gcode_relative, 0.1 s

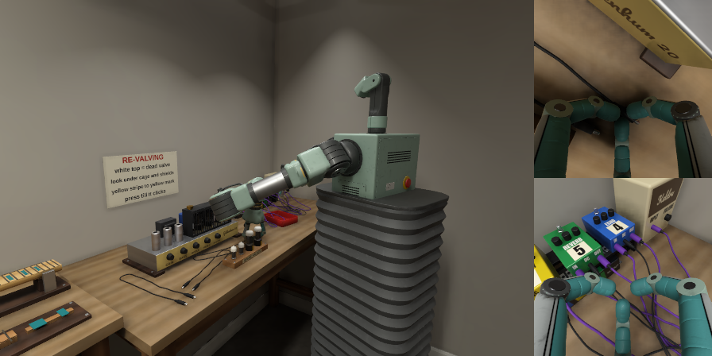R 701 -107 133, 78 -31 -54, -58 -67 -46, 20, tips 0 -18 132, 16 9 132, -15 9 133. L 419 277 2, 14 3 -99, 99 -10 13, 10, tips 0 14 133, 12 -6 128, -10 -7 132. Base. Camera -562 928 482, 79 -59 -17, -60 -80 1

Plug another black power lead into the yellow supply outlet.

T2 G91 G1 X0.0 Y0.0 Z0.0 A0.0 B0.0 C0.0 S0.0
